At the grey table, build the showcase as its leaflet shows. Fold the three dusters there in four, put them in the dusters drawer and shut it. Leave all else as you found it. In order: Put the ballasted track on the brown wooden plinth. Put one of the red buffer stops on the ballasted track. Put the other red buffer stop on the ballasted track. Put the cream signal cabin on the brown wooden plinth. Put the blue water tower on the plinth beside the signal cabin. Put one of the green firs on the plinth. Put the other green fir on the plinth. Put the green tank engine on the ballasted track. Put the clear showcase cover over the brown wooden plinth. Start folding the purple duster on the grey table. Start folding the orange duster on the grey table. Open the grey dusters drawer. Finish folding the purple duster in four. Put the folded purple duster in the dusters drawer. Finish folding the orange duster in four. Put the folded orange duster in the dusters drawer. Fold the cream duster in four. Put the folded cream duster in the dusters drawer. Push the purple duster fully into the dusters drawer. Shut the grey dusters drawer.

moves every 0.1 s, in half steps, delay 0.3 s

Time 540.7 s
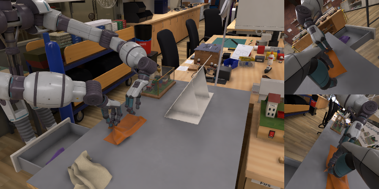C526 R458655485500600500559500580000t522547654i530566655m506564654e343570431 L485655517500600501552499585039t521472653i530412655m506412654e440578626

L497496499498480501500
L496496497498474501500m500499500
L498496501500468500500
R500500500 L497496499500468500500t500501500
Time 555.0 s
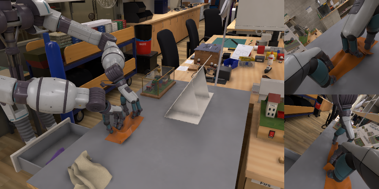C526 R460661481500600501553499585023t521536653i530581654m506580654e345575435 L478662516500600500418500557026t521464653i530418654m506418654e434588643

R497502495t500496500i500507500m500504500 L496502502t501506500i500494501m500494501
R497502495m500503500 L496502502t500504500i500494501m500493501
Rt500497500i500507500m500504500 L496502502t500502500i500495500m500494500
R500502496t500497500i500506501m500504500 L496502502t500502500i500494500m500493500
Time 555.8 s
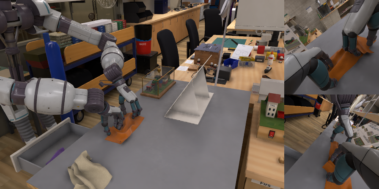C526 R459661479500600501553499585045t521526653i530593654m506590654e343575434 L476662517500600500418500557049t522475653i530406655m506405654e434588645

R498504496t500497500i500506500m500503500 Lt500491499i500507499m500504500
R497502495t500497500 Lt501487498i500510499m500506500
R497504495t500496500i500505500m500503500 L500502500
R497504495t500496500m500503500 L500502500t500496500m500503500
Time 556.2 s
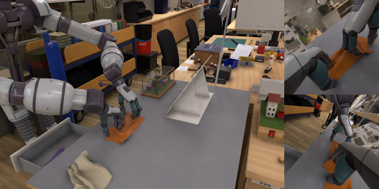C526 R458661478500600501553499585053t521522653i530597654m506594655e343575433 L476662518500600500418500557047t522472653i530406655m506405654e434588645

R497502495t500495500i500505500m500504500 Lt499512502i500495501m500500501
R497502495t500495500 Li500493501m500499501
R497504495t500495500i500505500m500504500 L500504500i500493501m500498501
R497504495t500497500
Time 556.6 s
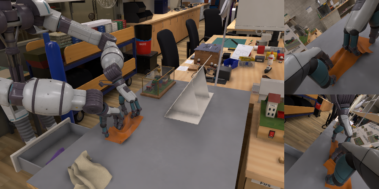C526 R458661477500600501553499585060t521519653i530601654m505598655e342575433 L476662518500600500418500557030t522462652i530414654m506410654e434588645

R497502495 L500504500
Rt501499500i501501500
R501504497
Ri501498501m501500500
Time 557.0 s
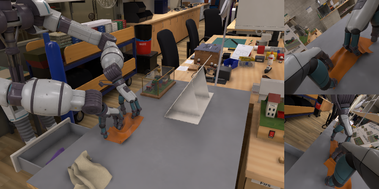C526 R457661476500600501553499585069t521514653i530605654m505602654e341575433 L476662518500600500418500557045t521474653i530408655m506409654e433588645

hold
Ri500497501 Li499498500
Rt500501500i500501500 Lm500498500
R500504500498498501500t500505500i500498500m500498500 Li500499500
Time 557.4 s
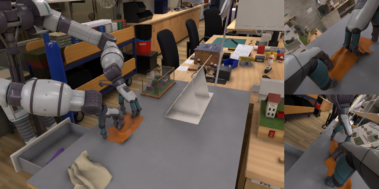C526 R457661476500600501553499585070t522514653i530606655m506603655e341575433 L476662518500600500418500557046t521475653i530408655m506409654e433588645

Rt500508500i499496500m500497500
Rt500508500i500495500 L502502499m500499501
Rm499497500 Li500500501
R499502498t500501500 L502500499
R499496498m500498500 L500494500i500501500
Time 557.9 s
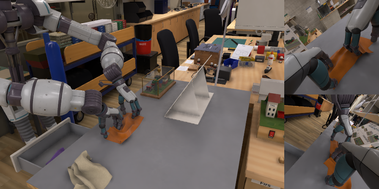C526 R457661476500600501552499585061t522520653i530604655m506600655e341575433 L476662518500600500418500557047t521475653i530407655m506408654e433588645

R501486497i500497500m500498500 L500484500
R502476499t500495500i500497500m500501500 L502474499
R500470500t500492500i500501500m500505500 L502470499m500501500
R498476501m500505500 L500476500
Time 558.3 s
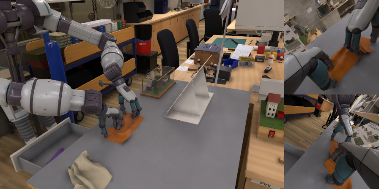C526 R457660476500600500552500585057t522521653i530601655m506598655e341574432 L476661518500600500418500557046t521475654i530408655m506408655e434588646

R498488501 L498488501
hold
L500502500
R500500500t500501500m500499500 L500500500t500499500i500501500m500501500
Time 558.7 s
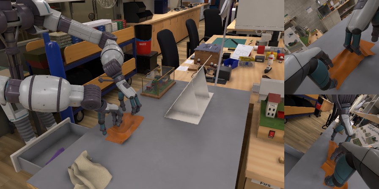C526 R457655476500600500552500585067t522514653i530602655m506602655e341572431 L476656518500600500418500557046t521475654i530408655m506409655e434586646

R496496495 L500498496
R491496491 L499498494500498500500
R485498483 L497502488500496500500
R482500480 L494504487499494498500
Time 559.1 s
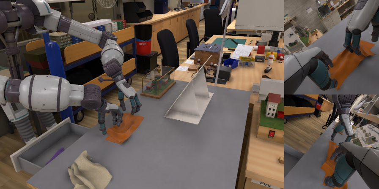C526 R457654476500600500552500585067t522515653i530602655m506602655e340572431 L476655517500600500418500557045t522474654i530409655m506409655e435586646

R479500475 L493508486499494498500
R478500477 L496508487500494500500t500501500
R480504476 L497510490
R482510482t500499500m500501500 L498512492500496500500m500499500
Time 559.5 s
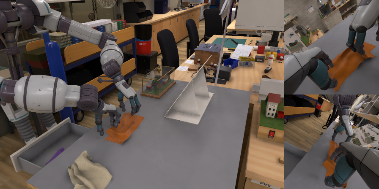C526 R453654471500600500552500585066t522515653i530602655m506601655e337572429 L475656514500600500416500554044t522474654i530409655m506410655e434587643

R488518488 L497516495
R492522493 L500516496500498500500
R496522495 L501514497
R496518497e501502502 L499510498
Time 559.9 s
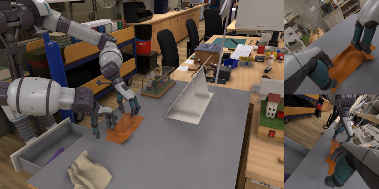C526 R450656468500600500552500585067t522514653i530602655m506602655e333572427 L475659513500600500414500551045t521475654i530409655m506409655e434589641

L497506499
R500502500 L500502500
hold
hold
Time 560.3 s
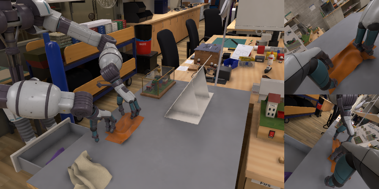C526 R449659467500600500552500585067t522514653i530602655m506602655e333573427 L475660512500600500414500551046t521475654i530409655m506409655e433590640

R501502502
R503506505 L502504499
R504510509 L502510499
R503512507 L502512499
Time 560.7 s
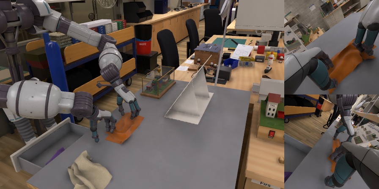C526 R449659467500600500552500585067t522514653i530602655m506602655e333573427 L475660513500600500414500551046t521475654i530409655m506409655e433590640

R503512505 L502510499
R502510504 L502506499
L500508500
Li500499500
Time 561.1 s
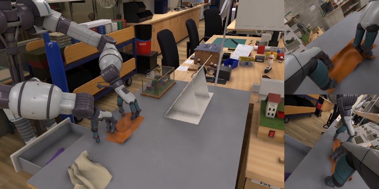C526 R450661469500600500552500585067t522514653i530602655m506602654e334574428 L475662512500600500414500551045t521475654i530409655m506409655e433591639

R500506500i500500499
Rm500502501 L500506500
Rm500503501
Lm500500499
Li501499500
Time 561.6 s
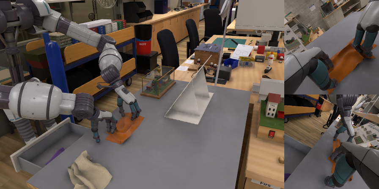C526 R450661469501600501553499585066t522514653i530602654m505601654e334575428 L475662512500600500414501551045t521475653i530409655m506409654e433591639

hold
Ri500501501m501504502 Lm500500501
R502504499 L500504500m500500501
R501504497
R501504493m500504501 L500502500t500503499i500498500m500498500
R499504489i500499500m500504501 Lt500504499i500497500m500497500
R499504485 Lm500498500
R499504480 L502502499t500503501i500495500m500496501
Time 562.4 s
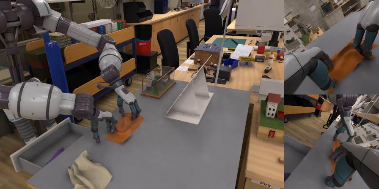C526 R450661468501600501552499585068t522514653i530603655m506603655e333575428 L475662512500600500414500551047t521476653i530408655m506408654e433591640

R499504479 Lt500502501m500496501
R499504479m500499500 L502504499t500503501i499494500m500493501
R499506479m499497500 Lt500502500i499497500m500494500
R499506479 Li500499500m500494500
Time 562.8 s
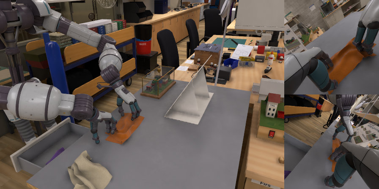C526 R450661465501600501552499585069t522514653i530602655m506606655e333575428 L475662513500600500414500551054t521480653i530404654m506406654e433591640

R499504480m499496500 Li500501500
R499504479m500496500
R499506479m500495500 L500506500i500502500
R497506479 Lm500499501
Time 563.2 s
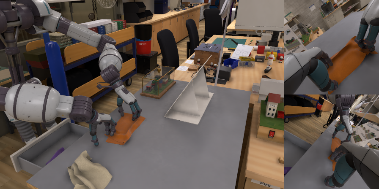C526 R449661461501600501552499585069t522514653i530602655m505605655e332575428 L475662512500600500414500551060t521481653i530402654m506400654e433591640

R498506481m500496499 Lm500500501
R498506481
R499506483 Lm499501500
R499504485m500497500 Li500501500
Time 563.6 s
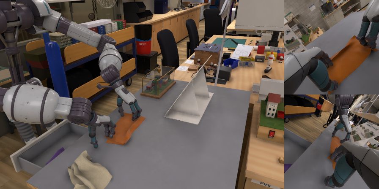C526 R449661458501600501552499585068t522514653i530602655m506603655e332575428 L475662512500600500414501551059t521481653i530402655m506400654e433591640

R498504487 L500504500
Ri500500499 Lm500501501
Lt500501500
R500506496 Lm500502501
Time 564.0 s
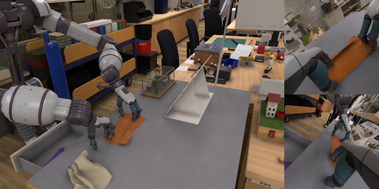C526 R449661456501600501552499585068t522514653i530602655m506602654e332576428 L475662512500600500414501551059t521481653i530403655m505401654e433591639

hold
Ri500500501 Li500499500
Rm500497500 L500504500m500501500
R498502496 L500494500m500501499
R498498496 L500480500501502502500t500499500
R501494497 L502468499503506501500
R500488500 L501464497503512501500i500501500
